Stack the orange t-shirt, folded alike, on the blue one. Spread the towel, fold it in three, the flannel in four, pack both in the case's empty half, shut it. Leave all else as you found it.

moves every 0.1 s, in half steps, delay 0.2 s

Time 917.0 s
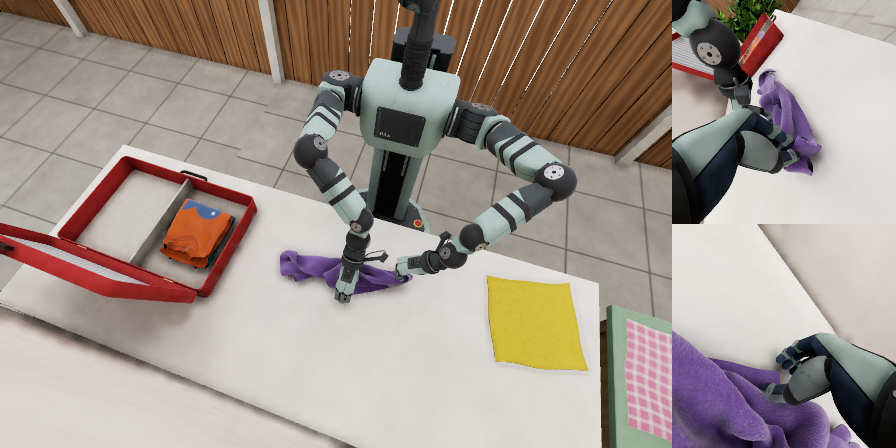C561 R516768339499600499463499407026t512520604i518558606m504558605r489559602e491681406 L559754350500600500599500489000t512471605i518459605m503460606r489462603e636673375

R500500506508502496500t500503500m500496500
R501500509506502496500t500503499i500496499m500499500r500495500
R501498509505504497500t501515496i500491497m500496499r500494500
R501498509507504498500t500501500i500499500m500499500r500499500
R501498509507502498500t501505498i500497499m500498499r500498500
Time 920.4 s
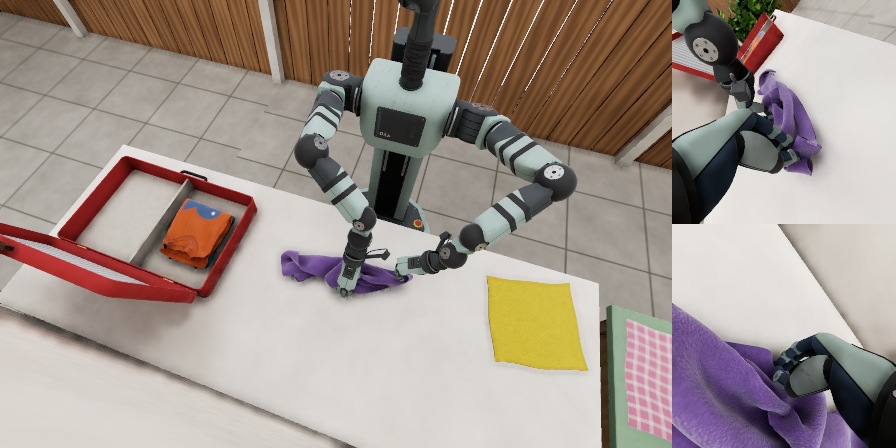C561 R518769344503600508459509409002t515539599i517551603m504558603r489559603e491680406 L559754350500600500599500489000t512471605i518459605m503460606r489462603e636673375

R501506504490500505500t499493503i500502501m500500501
R501506504485500506500t499495502i500502501
R500506506485500506500t499496501r500498499
R500506506490500505500i500502501
R499506504495500503500t500496501
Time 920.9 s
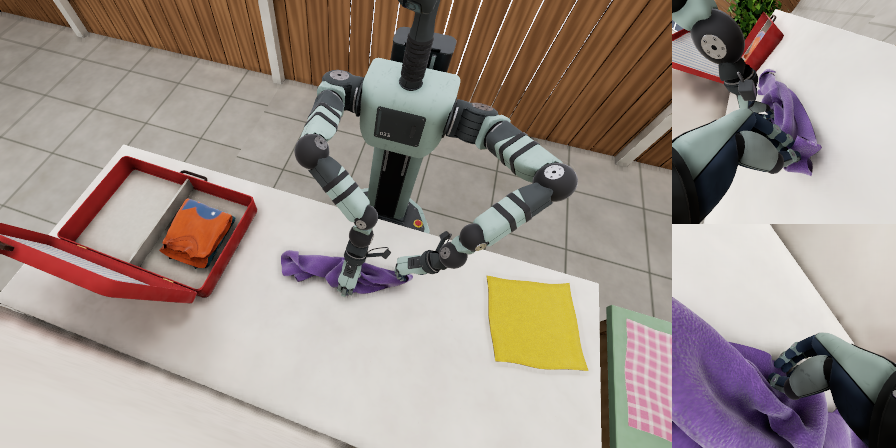C561 R518769344500600500459500409011t513530603i517552604m504556604r489553603e491680406 L559754350500600500599500489000t512471605i518459605m503460606r489462603e636673375

Ri500502501
hold
hold
R499504502510500495500
R499502502520500492500
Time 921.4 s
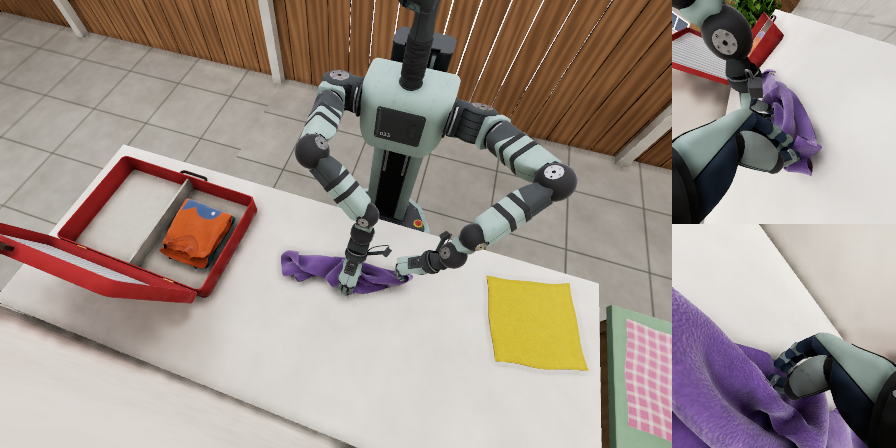C561 R518769344499600496459496409012t513530603i517553605m504556604r489551602e492680406 L559754350500600500599500489000t512471605i518459605m503460606r489462603e636673375

R499500502525498489500
R501500504525498489500
R501500504515500492500
hold
hold
